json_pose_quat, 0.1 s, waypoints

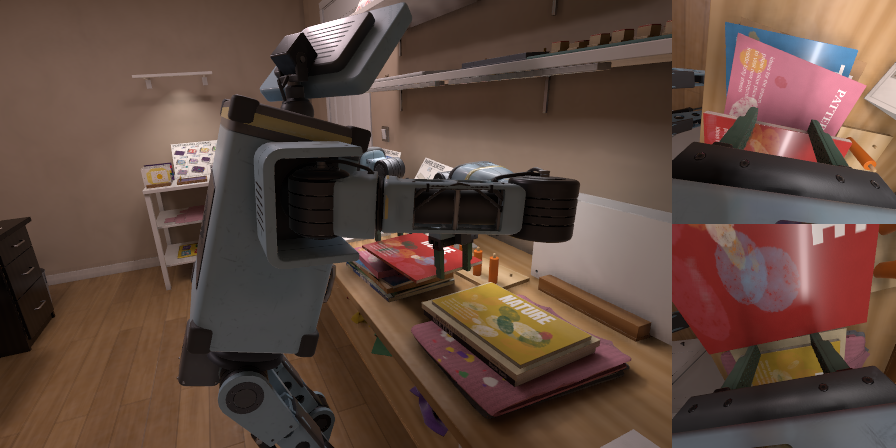R 409 -81 118, 1 -6 -100, 99 10 0, 70. L 378 211 118, -1 5 -100, 99 10 0, 71. Base. Camera -109 -809 535, 28 91 -31, 95 -32 -7
{"right": {"position": [0.409, -0.081, 0.118], "rotation": [0.022, 0.670, 0.742, -0.020], "gripper": 0.070}, "left": {"position": [0.378, 0.211, 0.118], "rotation": [0.018, -0.669, -0.743, -0.015], "gripper": 0.071}, "base": [0.000, 0.000, 0.000]}

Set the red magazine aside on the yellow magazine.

{"right": {"position": [0.412, -0.126, 0.125], "rotation": [0.009, 0.669, 0.743, -0.011]}, "left": {"position": [0.386, 0.148, 0.126], "rotation": [0.004, -0.670, -0.742, -0.006], "gripper": 0.070}}
